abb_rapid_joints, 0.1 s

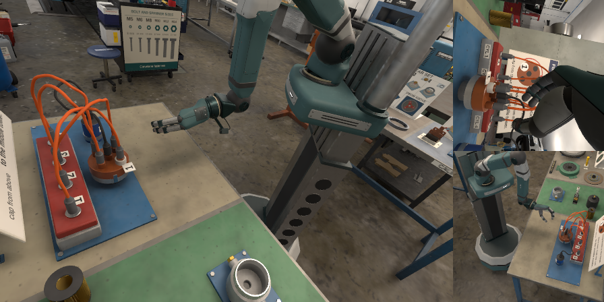R joints -32 52 132 -82 -58, 514 265 1004, 87 -5 -48, 21 94 29, 33, tips 15 23 124, 22 71 125, 4 70 125. Torso joints 780. Base. Camera 356 800 1403, -6 -77 -63, -97 -10 21
MoveAbsJ [-32.5,52.1,131.9,-81.7,-57.9], vmax, fine, tool0;
g_MoveTo 32.7;
Set_thumb [14.8,22.9,124.1];
Set_index [21.6,70.8,125.3];
Set_middle [4.0,70.5,125.2];
Set_torso [779.7];
Set_base [0.0,0.0,0.0];

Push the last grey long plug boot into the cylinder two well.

MoveAbsJ [-32.0,52.4,131.9,-82.5,-58.1], vmax, fine, tool0;
g_MoveTo 33.2;
Set_thumb [15.1,22.7,124.8];
Set_index [21.5,70.7,125.3];
Set_middle [3.9,70.5,125.4];
